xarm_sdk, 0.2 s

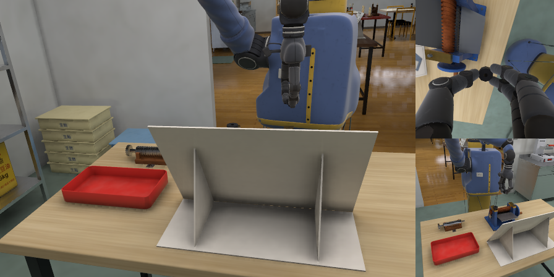R 597 80 199, 1 0 -100, -94 -34 -1, 20, tips 0 -23 176, 15 20 178, -15 20 178. Camera 1589 312 492, -82 -43 -38, -44 89 -7
arm.set_servo_cartesian([596.7, 79.6, 199.1, -179.2, -0.1, -70.0])
arm.set_gripper_position(114)
arm.move_thumb(0.0, -22.7, 175.8)
arm.move_index(15.2, 20.2, 177.6)
arm.move_middle(-15.2, 20.2, 178.3)

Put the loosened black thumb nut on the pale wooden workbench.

arm.set_servo_cartesian([582.8, 76.9, 185.0, -179.5, 0.4, -91.5])
arm.set_gripper_position(30)
arm.move_thumb(0.0, -5.8, 169.0)
arm.move_index(15.2, 7.3, 172.7)
arm.move_middle(-15.2, 4.9, 172.9)
